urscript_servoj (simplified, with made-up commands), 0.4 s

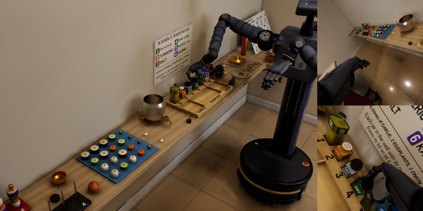R joints 52 106 -79 122 -137 71 -82, 317 -580 104, -12 -7 -99, 42 -91 1, 35, tips 16 22 124, 24 72 126, 7 73 125, -10 43 56, -22 42 51. L joints 86 18 -54 99 60 -102 45, 545 15 367, 0 0 -100, -93 37 0, 96, tips 15 12 123, 21 -106 124, 4 -106 125, -13 -107 122, -28 -104 102. Torso joints 675. Base. Camera 2115 491 1192, -67 -51 -53, -61 79 1
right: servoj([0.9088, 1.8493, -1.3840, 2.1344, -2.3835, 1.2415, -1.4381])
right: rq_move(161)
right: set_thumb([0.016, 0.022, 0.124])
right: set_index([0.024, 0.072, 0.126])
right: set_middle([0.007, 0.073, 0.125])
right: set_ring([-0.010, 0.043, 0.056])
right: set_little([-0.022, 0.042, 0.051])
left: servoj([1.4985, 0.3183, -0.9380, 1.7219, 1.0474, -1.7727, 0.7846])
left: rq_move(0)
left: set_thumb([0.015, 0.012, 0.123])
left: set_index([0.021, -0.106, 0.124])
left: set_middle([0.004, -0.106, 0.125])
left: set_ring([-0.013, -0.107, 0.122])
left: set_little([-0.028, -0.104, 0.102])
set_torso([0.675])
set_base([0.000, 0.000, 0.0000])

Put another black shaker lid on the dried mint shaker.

right: servoj([0.9081, 1.8495, -1.3851, 2.1363, -2.3850, 1.2416, -1.4358])
right: rq_move(195)
right: set_thumb([0.016, 0.021, 0.124])
right: set_index([0.024, 0.073, 0.126])
right: set_middle([0.007, 0.074, 0.125])
right: set_ring([-0.011, 0.042, 0.056])
right: set_little([-0.021, 0.041, 0.052])
set_base([0.000, 0.000, -0.0003])
